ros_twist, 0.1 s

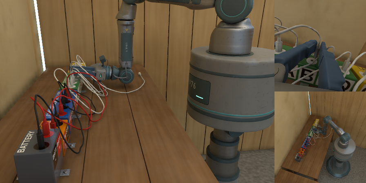R 601 -346 884, 98 -10 16, -10 -100 -1, 11. Base. Camera 670 762 1160, -31 -89 -34, -95 33 0

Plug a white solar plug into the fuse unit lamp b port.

twist: {linear: {x: -0.030, y: 0.021, z: 0.002}, angular: {x: 0.00, y: 0.00, z: 0.00}}
gripper: {position: 0.000}
cmd_vel: {linear: {x: 0.000, y: 0.000}, angular: {z: 0.00}}
